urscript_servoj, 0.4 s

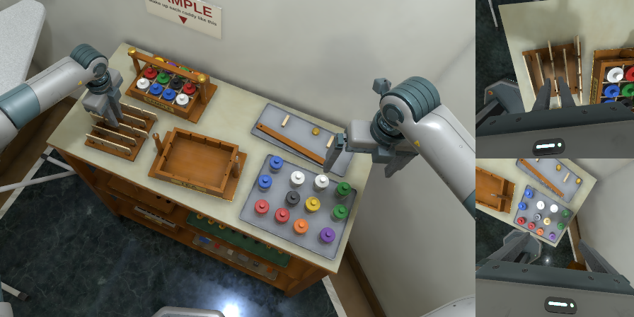R joints 132 60 -114 103 -68 98 -140, 538 -408 321, 0 0 -100, 0 -100 0, 128. L joints 92 28 -100 64 -84 83 -71, 758 241 80, -1 0 -100, 96 -28 -1, 20. Torso joints 659. Base. Camera 175 -137 1087, 43 0 -90, 7 -100 3
servoj([2.2989, 1.0498, -1.9952, 1.7925, -1.1881, 1.7093, -2.4478]) # right
rq_move(0) # right
servoj([1.6063, 0.4830, -1.7466, 1.1117, -1.4662, 1.4433, -1.2363]) # left
rq_move(214) # left
set_torso([0.659])
set_base([0.000, 0.000, 0.0000])

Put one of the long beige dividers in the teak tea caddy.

servoj([1.5972, 0.4864, -1.7491, 1.1183, -1.4788, 1.4250, -1.2229]) # left
set_base([0.000, 0.000, 0.0004])
